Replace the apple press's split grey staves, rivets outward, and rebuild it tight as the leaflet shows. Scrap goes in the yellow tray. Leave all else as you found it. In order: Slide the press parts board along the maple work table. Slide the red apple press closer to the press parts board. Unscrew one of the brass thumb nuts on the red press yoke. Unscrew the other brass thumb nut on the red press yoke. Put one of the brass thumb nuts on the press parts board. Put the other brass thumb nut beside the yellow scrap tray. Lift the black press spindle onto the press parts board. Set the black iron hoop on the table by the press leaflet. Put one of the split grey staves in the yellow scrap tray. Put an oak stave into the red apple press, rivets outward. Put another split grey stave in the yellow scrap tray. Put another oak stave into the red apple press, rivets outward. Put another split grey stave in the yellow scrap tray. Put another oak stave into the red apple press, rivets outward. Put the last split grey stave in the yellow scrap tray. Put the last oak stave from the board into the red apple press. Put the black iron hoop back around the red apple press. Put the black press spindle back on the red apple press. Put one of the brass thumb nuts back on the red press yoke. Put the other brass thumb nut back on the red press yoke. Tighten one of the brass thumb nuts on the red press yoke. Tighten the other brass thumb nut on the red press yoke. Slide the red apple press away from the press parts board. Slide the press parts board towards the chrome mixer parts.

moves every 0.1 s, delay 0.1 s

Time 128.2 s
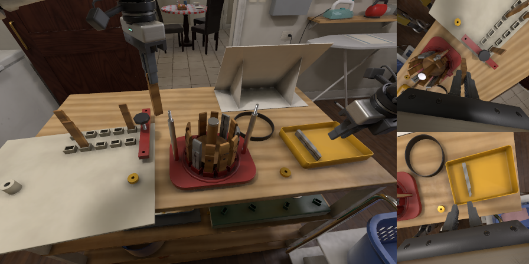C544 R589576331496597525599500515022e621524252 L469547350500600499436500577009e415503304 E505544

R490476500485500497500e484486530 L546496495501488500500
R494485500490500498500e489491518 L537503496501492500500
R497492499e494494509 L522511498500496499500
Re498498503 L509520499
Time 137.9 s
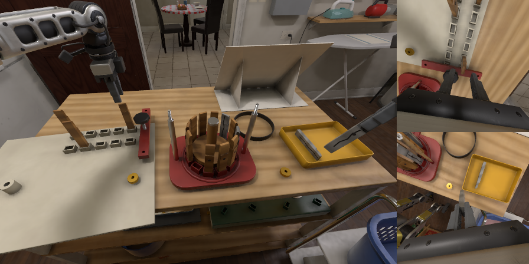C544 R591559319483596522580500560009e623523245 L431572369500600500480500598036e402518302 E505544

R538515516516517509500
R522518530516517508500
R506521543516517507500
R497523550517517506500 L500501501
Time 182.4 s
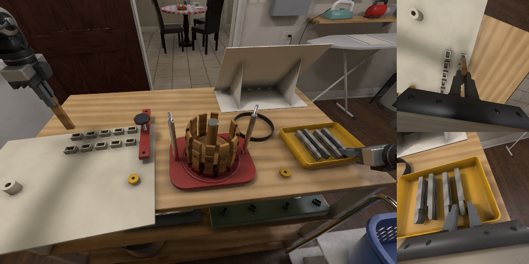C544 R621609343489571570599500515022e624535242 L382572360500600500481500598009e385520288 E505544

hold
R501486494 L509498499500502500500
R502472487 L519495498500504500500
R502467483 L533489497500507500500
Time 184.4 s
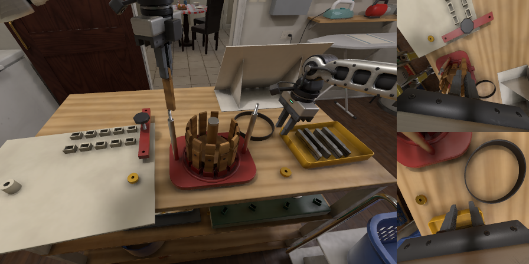C544 R565596356492600499482500598028e594527288 L478545353501600500545499589009e421503306 E505544

R483507509502485494500 L556495496500511500500
R493507504501493497500 L557498496500510499500
R498504501 L554500496501509499500
L546502496501507500500
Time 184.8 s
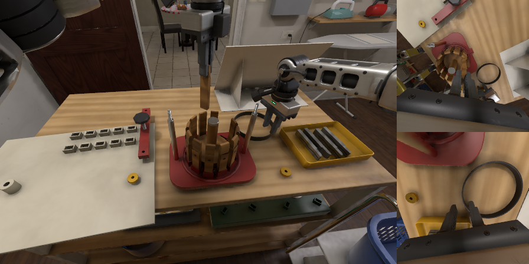C544 R558599359500600499462501593028e584527294 L503543351501600500558500581009e443502309 E505544

L536505497
L521513499500501499500
L508521500
L501529500
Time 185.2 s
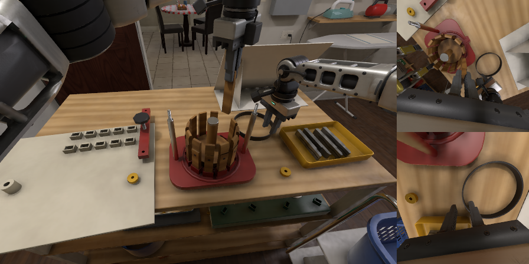C544 R558599359500600500463500593028e584528295 L516547350501600500562499578009e458505307 E505544

L500536500500500500500
L500540501
L500539500
L500531500
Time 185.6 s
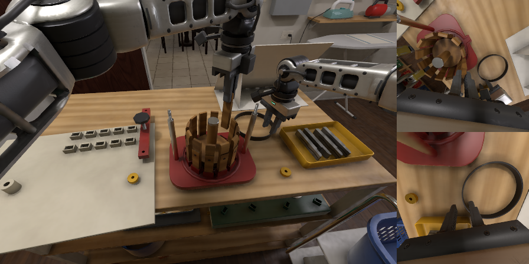C544 R558599359500600500463500593028e584528294 L516563350501600500562499578009e456512310 E505544

L500521500
L500512500
L500505500
hold
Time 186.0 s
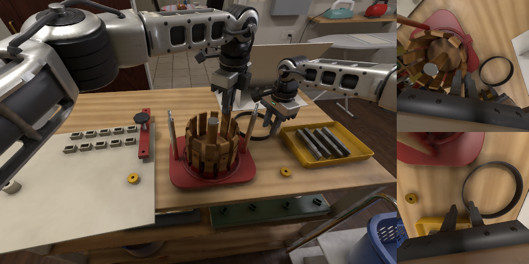C544 R558599359500600500463500593028e584528294 L516572350501600500562499578009e455517311 E505544

L500500500
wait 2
L500502501
L500504501500499501500
L500506501
L499507501
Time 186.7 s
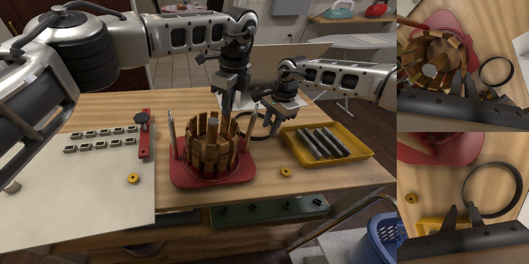C544 R558599359500600500463500593028e584528294 L516573350501600500562500579009e455517311 E505544

L499507501500499500500
L500506500
hold
hold
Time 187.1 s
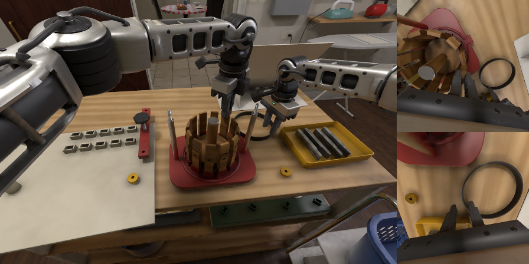C544 R558599359500600500463500593028e584528294 L516575350500600500561500579009e455519311 E505544

hold
R500504500 L500506500
R500508500 L500511500
R500513500 L500512500
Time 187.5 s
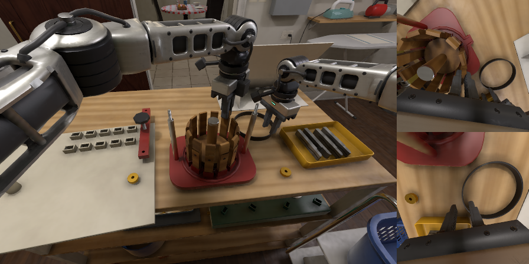C544 R558599359500600500463500593028e584528295 L516577350500600500561500579009e455519311 E505544

R501518500 L499509500500500500527
R502521500
R502519501
R501515500501499500500 L500496500
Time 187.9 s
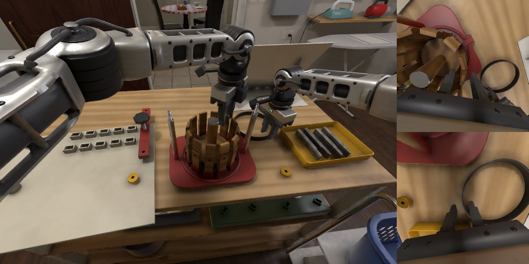C544 R558607359500600500463500593028e583532295 L516581350500600500561500579036e455521311 E505544

R500509500501499500472 L500490500
R500504500 L500482500
R500501500 L500477500
L499476501500496500500
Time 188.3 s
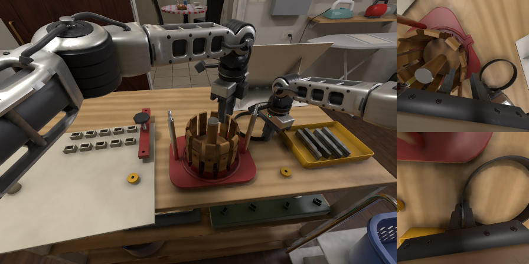C544 R559611360500600500462500592003e583534295 L516576350500600500561500579036e455519311 E505544

L497479502500489500500
L494486505500478500500
L490493507500467500500e496492500
L488498509500461500500
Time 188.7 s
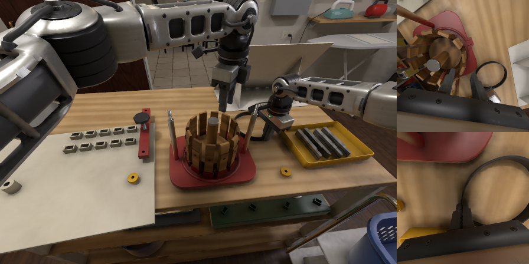C544 R559611360500600500462500592003e583534295 L515568351500600500551499586036e455515311 E505544

L487500509500458500500
L486501509500456500500
L486500510500456500500
L487500510500457500500
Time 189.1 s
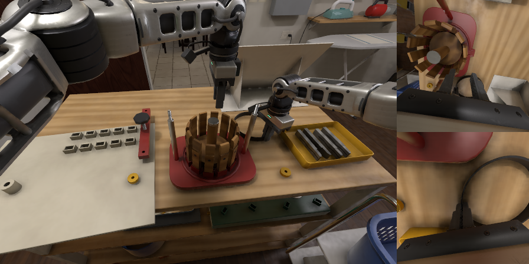C544 R559611359500600500462500592003e583534295 L509567355500600500485500599036e452513311 E505544

L487500509500457500496
L487500509500456500500
L487500509500457500486
L487500509500457500500
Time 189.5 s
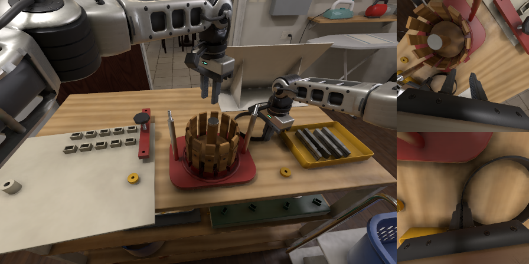C544 R559611359500600500462500592003e583534295 L503567359500600500427500568032e449513311 E505544

L487501509500457500490
L487501509500457501500
L488501509500459500490
L489502508500463500500
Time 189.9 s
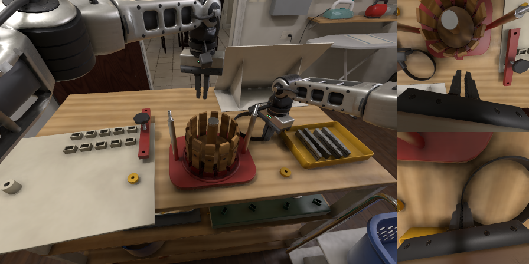C544 R559611359500600500462500592003e583534295 L497568363500600500400500509010e448513311 E505544

L490504507500469500500
L494506504500481500500
L498506502500491500500
hold
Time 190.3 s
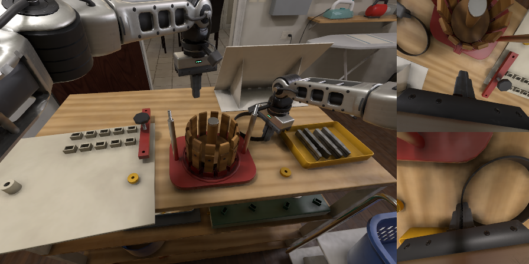C544 R559611359500600500462500592003e583534295 L493569366500600500406500465000e446514312 E505544

L500501500
hold
hold
R500493500
R500484500
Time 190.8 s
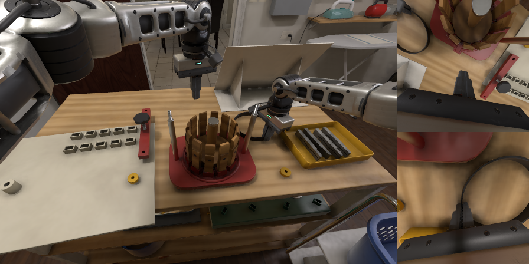C544 R559611359500600500462500592003e583534295 L493570366500600500407500462000e446514312 E505544

R500470501
R500458501e506475498 L500500500500499500500e501500500
R500451500 Le502496499
R499449500
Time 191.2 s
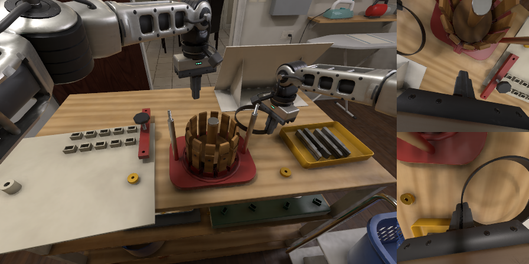C544 R559600360500600500462500592003e584527294 L493570366500600500408500462000e446514312 E505544

R499448500
R500448500
R500449500
R499450500
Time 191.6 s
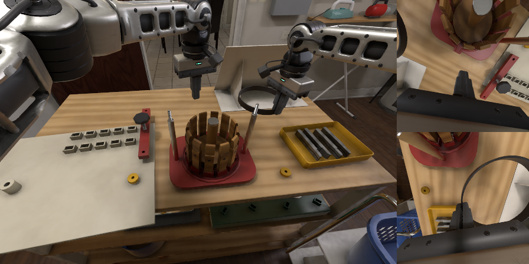C544 R559577359500600500462500592003e586517293 L493570366500600500408500462000e447513311 E505544

R495454496
R490461491
R480473482
R471484474
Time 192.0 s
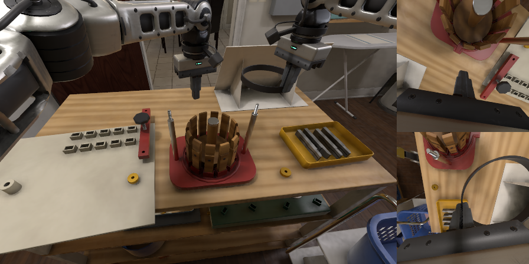C544 R556557357500600500462500592003e585508291 L493570366500600500408500462000e447513311 E505544

R466492469e506488492
R464496468e503489494
R463498467e500491496
R463499466e498492498
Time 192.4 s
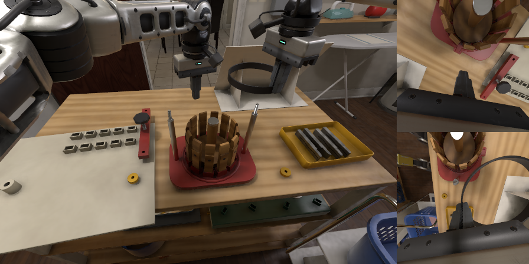C544 R542553345501600500462500592003e587503288 L493570366500600500408500462000e447513311 E505544

R462500466
R462500467
R463500468
R466503469
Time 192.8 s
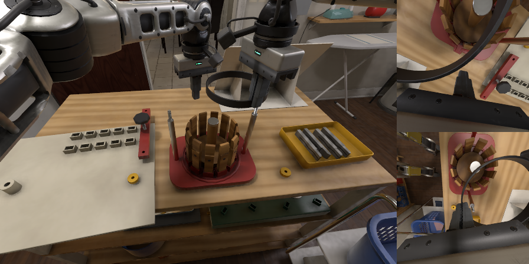C544 R526553330501600500462500592003e584499288 L493570366500600500408500462000e447513311 E505544

R473513475
R481523483 L500500499
R491531492e496509506 L501500497
R497533498e499511505 L502501494
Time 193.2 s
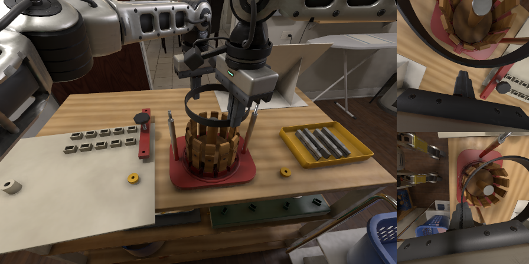C544 R514558319501600500462500592003e580499291 L493570366500600500408500462000e447513311 E505544

R500528499e500511504 L504502490
R500519500 L505502488
R500509500 L504502489
R500504500 L503501492
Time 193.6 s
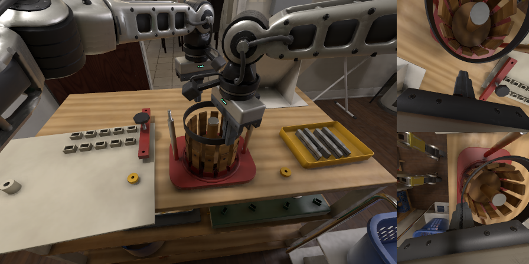C544 R513570318500600500462500592003e579504292 L495571362500600500408500462000e444512311 E505544

hold
L501500499
hold
hold
hold
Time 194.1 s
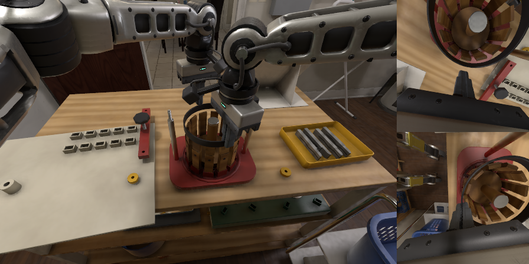C544 R513572318500600500462500592003e579504293 L496571360500600500408500462000e443511311 E505544

R500500501 L501502498500501500500
R500502501501501501500 L503503495
R500503502 L503504493
R500503503500501501500 L504504493500501500500
R498501504 L503503495
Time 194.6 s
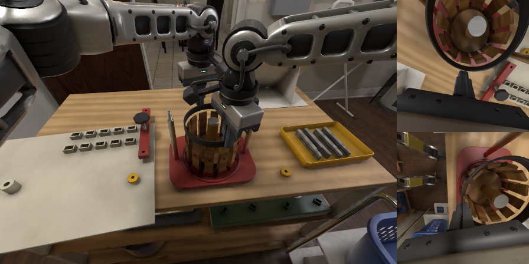C544 R513572319500600500463500593003e579505293 L497572358500600500407500462000e443511311 E505544

R497500505 L502501496
R497499508 L503500495
R497499509
L505500492
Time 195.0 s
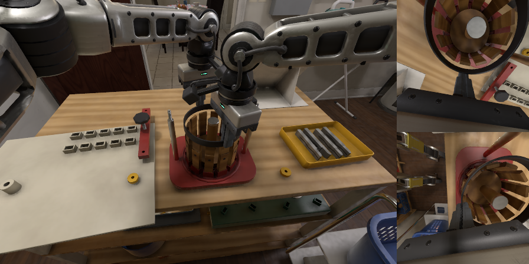C544 R512573319500600499463501593003e578506293 L497573358499600501407500462000e442511311 E505544

R498498507502500501510
R498498507502500501509
R498499505501501501503
hold
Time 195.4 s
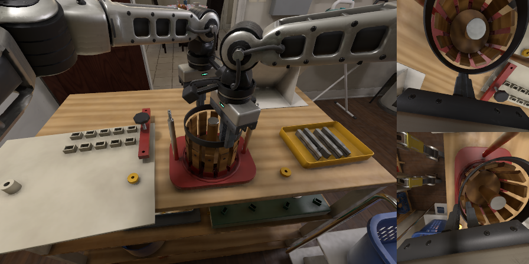C544 R512573320500600499463501593014e578506294 L497573358499600502407500462000e442511311 E505544

L505500494
hold
hold
L503500495
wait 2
R499502503 L504503495
